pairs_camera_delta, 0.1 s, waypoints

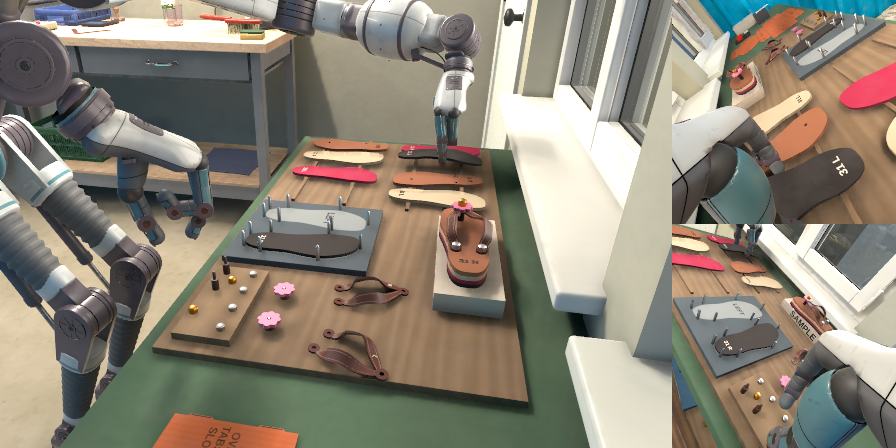R -211 6 690, -1 88 47, 95 -14 28, 12, tips 22 35 153, 23 81 155, 8 55 93. L 239 -167 1188, 1 89 46, 16 -46 87, 37, tips 21 -18 153, 22 -97 155, 9 -54 87. Base. Camera 464, 0 -88 -47

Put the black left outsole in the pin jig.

R: position x=-1 y=+0 z=+0 grip=+1 thumb thumb_x=+0 thumb_y=+0 thumb_z=+0 index index_x=+0 index_y=+0 index_z=+0 middle middle_x=+0 middle_y=+0 middle_z=+0 | L: position x=-38 y=-7 z=-46 rotation rx=-0.1 ry=-0.4 rz=-0.1 grip=-14 thumb thumb_x=+0 thumb_y=-2 thumb_z=-1 index index_x=-1 index_y=+3 index_z=+0 middle middle_x=+0 middle_y=+0 middle_z=+0 | base forward=+0 left=+0 turn_left=+0.0
